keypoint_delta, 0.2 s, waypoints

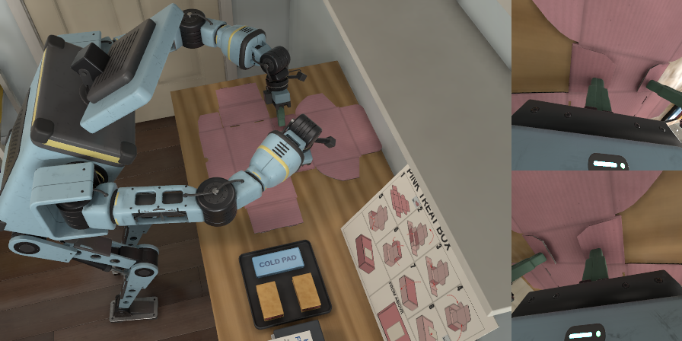R 82 1249 972, -8 94 32, 22 33 -92, 0. L 46 1248 1116, 9 94 -33, 22 -35 -91, 0. Base. Camera 1271, -2 80 59, 100 3 0

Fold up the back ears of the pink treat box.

R501502500500499499500499499 L500501501502498496500501504 B500500500
